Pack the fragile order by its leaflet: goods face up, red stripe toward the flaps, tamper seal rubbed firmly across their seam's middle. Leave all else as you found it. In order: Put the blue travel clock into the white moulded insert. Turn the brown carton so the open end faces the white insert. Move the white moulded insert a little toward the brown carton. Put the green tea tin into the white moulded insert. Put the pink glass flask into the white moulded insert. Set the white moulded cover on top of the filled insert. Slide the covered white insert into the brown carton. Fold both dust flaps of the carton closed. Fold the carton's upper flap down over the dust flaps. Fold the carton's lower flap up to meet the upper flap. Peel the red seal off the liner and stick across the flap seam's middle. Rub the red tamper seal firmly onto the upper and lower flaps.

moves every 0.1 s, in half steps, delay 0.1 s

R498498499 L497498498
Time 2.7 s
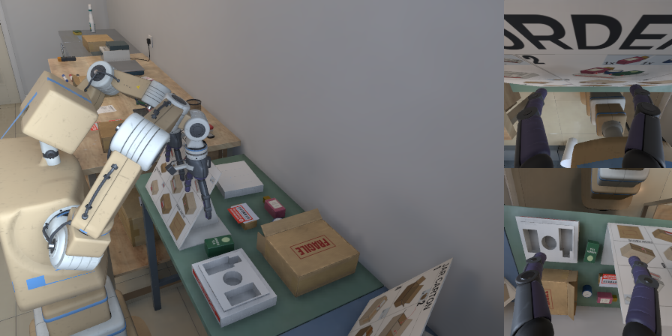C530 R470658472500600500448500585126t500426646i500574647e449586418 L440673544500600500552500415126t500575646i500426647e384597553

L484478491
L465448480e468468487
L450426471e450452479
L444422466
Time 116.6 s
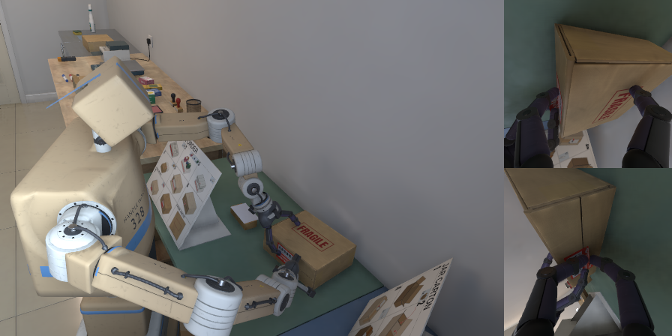C530 R542706460521550584453580464000t500492643i500509645e491641367 L540700484554584498554468578109t500573643i500447647e482623532

R502496507494500506500t500477505i500507500
R500496506493500508500t500476505i500508500 Li500506500
R497496503492500510500t500472505i500510500 Lt500481504i500506500
R495496503492500510500t500471505i500511500 Li500506500
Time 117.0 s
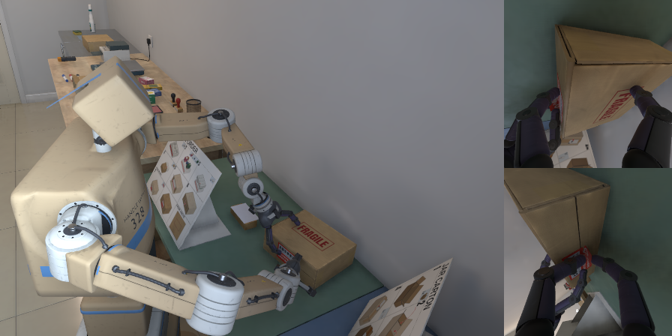C530 R542707460519554582449577461013t500485645i500514646e491640368 L540701484554584498553468578108t500573643i500449647e482624532

R497496503492500510500t500477502i500507501 Lt500479504i500505500
R497494503492500510500i500502501 Li500505500
R497496503492500510500t500482501i500502500 Li500505500
R497496503492500510500t500486501i500501500 Lt500478504
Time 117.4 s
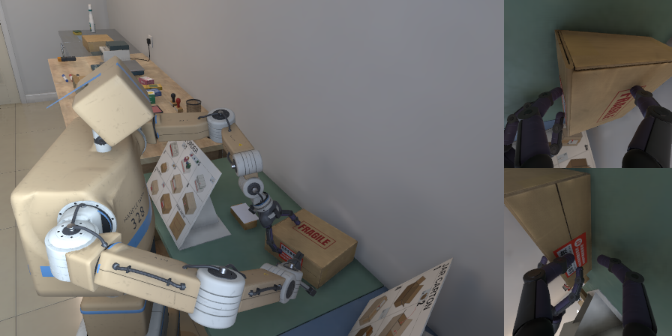C530 R541707459515560579443570457035t500470646i500522647e492637370 L540701485554584498553468578105t500574642i500452647e482624532

R497496503493500508500t500488501 Li500505500
R499496504496500505500t500491501
Rt500493501 Lt500478504
Rt500495501
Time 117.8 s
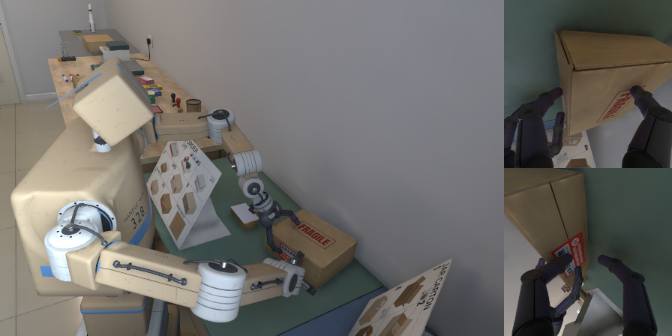C530 R540707458512563577440566455038t500468646i500523646e493635371 L540701485554584498553468578104t500573642i500452647e482624532

Rt500497502
Rt500499502 Lt500477504
Rt500500501 Li500505500
Rt500500501
R495496496t500484499i500515500e501492503
R492486480499500497500t500468498i500527501
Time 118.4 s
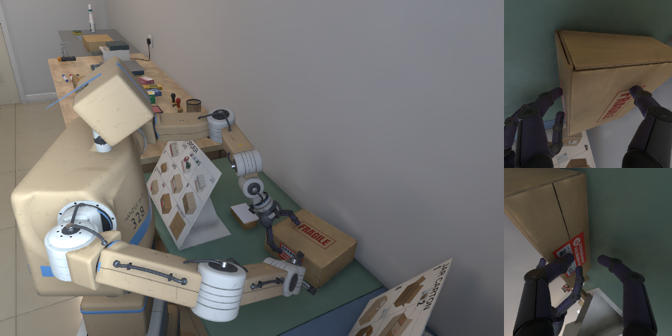C530 R540707459512563577440566455035t500471647i500523646e493635371 L540701485554584498553468578104t500573642i500452647e482624532

R491470476499500491500t500464496i500526500
R494452485500498487500t500469496
R504446501500498487500t500476495 Lt500478504
R513462511499498489500t500500499
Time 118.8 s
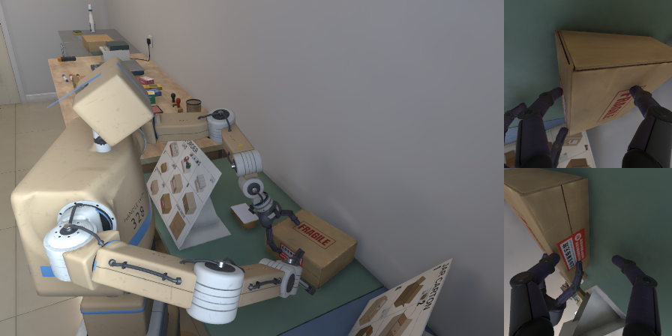C530 R539701455515562577444569455091t500440645i500548647e491630366 L540701485554584498553468578103t500572642i500453647e482624532

R523476518501500492500t500514503 Li500504500
R530488523500500494500t500517503 Lt500479504
R534494524500500494500t500511502
R535496527500498494500
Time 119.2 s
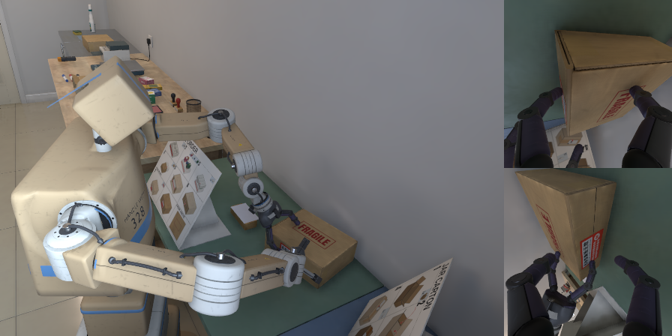C530 R544696458518561577448572454089t500444645i500550646e492628369 L540701485554584498553468578103t500572642i500453647e482624532

R526496522500500494500
hold
hold
R498496499
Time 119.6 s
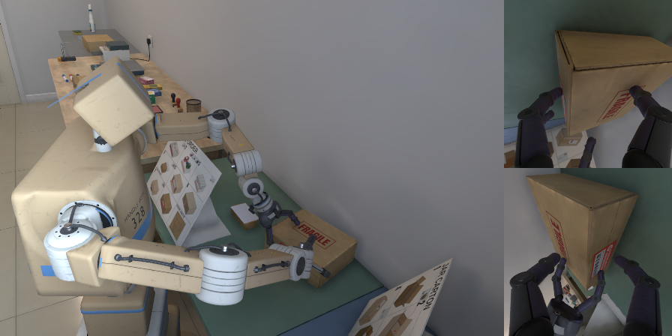C530 R550696462520561577451574454085t500449646i500550646e493630375 L540701485554584498553468578103t500572642i500453647e482623532

hold
R502496507
R509496518
R515496524
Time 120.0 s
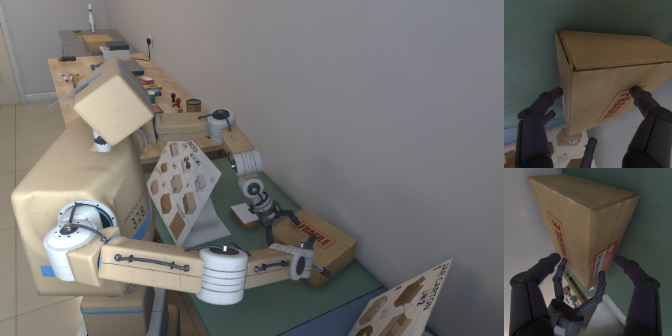C530 R550696463520561577451574454085t500449646i500550646e494630375 L540701485554584498553468578103t500572642i500453647e482624532

R514496520
R510498514 L494512498494502506500
R508498509500504500500 L497512501494504506500
R508498509500508500500 L504512508494508506500
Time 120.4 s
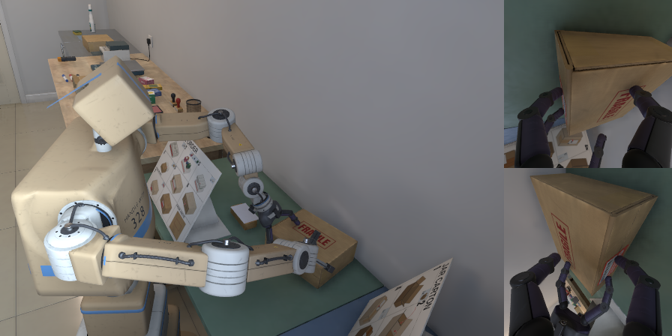C530 R553696466520561577451574454085t500449646i500551646e494631381 L540701485554584498554468578103t500572642i500453647e482623532

R508498513500512500500 L511512516494512506500
R513500519501514498500 L521514524494516506500
R513500523501516498500i500496501 L526514528494518506500
R515498524500516500500 L527514532494520506500e495506539
